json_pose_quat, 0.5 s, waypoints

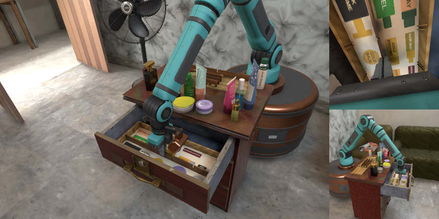R 878 47 488, 1 0 -100, -96 -29 -1, 3. Camera 1217 555 1152, -47 -65 -59, -77 63 -8
{"arm": {"position": [0.878, 0.047, 0.488], "rotation": [0.002, -0.803, 0.596, -0.003], "gripper": 0.003}}

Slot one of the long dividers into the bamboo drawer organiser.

{"arm": {"position": [0.885, 0.048, 0.484], "rotation": [0.003, -0.802, 0.597, 0.000], "gripper": 0.000}}
